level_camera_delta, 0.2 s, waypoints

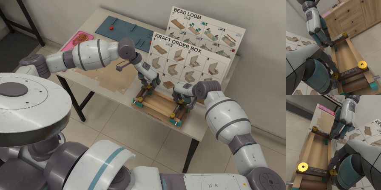R 143 1168 684, 0 100 0, -63 0 78, 13, tips 17 41 152, 35 73 155, 9 74 153. L -21 1168 789, 1 100 0, -92 1 38, 11, tips 22 -42 153, 34 -79 155, 8 -69 151. Base. Camera 2068, -4 85 53, 100 5 0

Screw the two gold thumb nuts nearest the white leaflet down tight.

R500500501500494500487t505508498i499496499m500497499 L500500498500494500489t500492498i499507498m500501500 B500500500
